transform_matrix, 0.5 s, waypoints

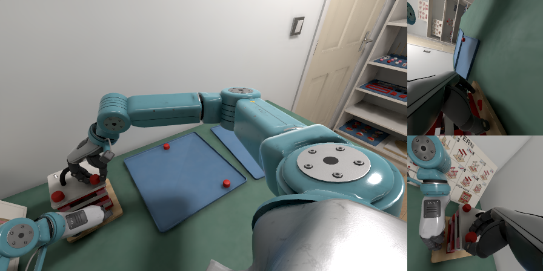R 556 -228 146, 0 -1 -100, 87 50 0, 24, tips 15 28 124, 24 67 125, 6 67 125. L 540 -167 23, 46 -22 -86, 40 92 -2, 46, tips 10 -5 124, 13 -88 125, 6 -43 73. Base. Head -59 37. Camera 117 -75 560, 41 -68 -60, -86 -52 0
right matrix: -0.501 0.865 0.001 0.556 0.865 0.501 -0.009 -0.228 -0.008 -0.003 -1.000 0.146; gripper: 0.024; thumb: 0.015 0.028 0.124; index: 0.024 0.067 0.125; middle: 0.006 0.067 0.125
left matrix: -0.791 0.400 0.463 0.540 0.335 0.916 -0.218 -0.167 -0.511 -0.018 -0.859 0.023; gripper: 0.046; thumb: 0.010 -0.005 0.124; index: 0.013 -0.088 0.125; middle: 0.006 -0.043 0.073
base: 0.000 0.000 0.000
head: -1.028 0.649

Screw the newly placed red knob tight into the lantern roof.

right matrix: -0.998 0.066 0.001 0.559 0.066 0.998 -0.005 -0.227 -0.001 -0.005 -1.000 0.144; thumb: 0.015 0.030 0.124; index: 0.024 0.066 0.125; middle: 0.007 0.067 0.125
left matrix: -0.796 0.399 0.454 0.539 0.343 0.917 -0.206 -0.164 -0.498 -0.008 -0.867 0.013; gripper: 0.045; thumb: 0.016 -0.005 0.124; index: 0.015 -0.087 0.126; middle: 0.006 -0.043 0.072
head: -1.025 0.649
